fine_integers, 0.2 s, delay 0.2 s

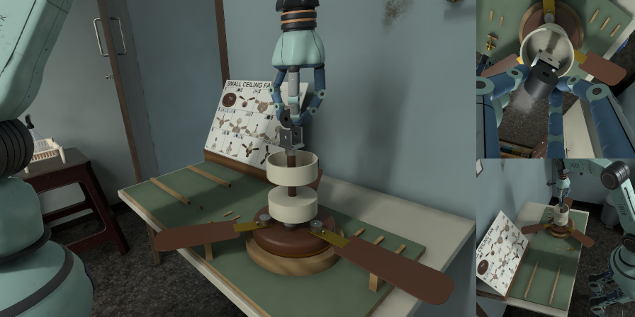R 375 -355 1069, -1 1 -100, -25 -97 -1, 26, tips 0 -44 147, 9 5 146, -8 5 146. Base. Camera -122 -612 1198, 72 60 -35, 61 -79 -8
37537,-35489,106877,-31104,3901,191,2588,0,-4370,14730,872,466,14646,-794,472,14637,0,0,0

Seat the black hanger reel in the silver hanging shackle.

37526,-35489,105884,-31086,4036,190,1029,0,-3899,14667,650,73,14512,-658,162,14503,-4,-1,0
